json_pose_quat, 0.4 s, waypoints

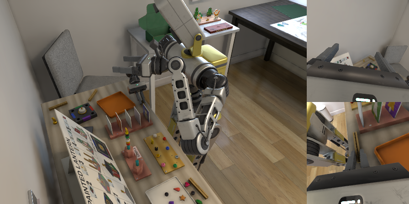R 220 -218 18, 3 82 -57, 100 -4 0, 14. L 426 98 514, 78 -62 -7, -62 -76 -19, 110. Base. Camera 678 885 1003, -34 -69 -64, -89 45 -1
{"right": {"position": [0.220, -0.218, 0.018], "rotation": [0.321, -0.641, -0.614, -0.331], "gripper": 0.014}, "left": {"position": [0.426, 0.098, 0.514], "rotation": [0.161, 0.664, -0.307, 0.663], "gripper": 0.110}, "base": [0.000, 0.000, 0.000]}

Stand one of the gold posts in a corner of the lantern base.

{"right": {"position": [0.260, -0.230, 0.147], "rotation": [0.212, -0.670, -0.673, -0.229], "gripper": 0.000}}
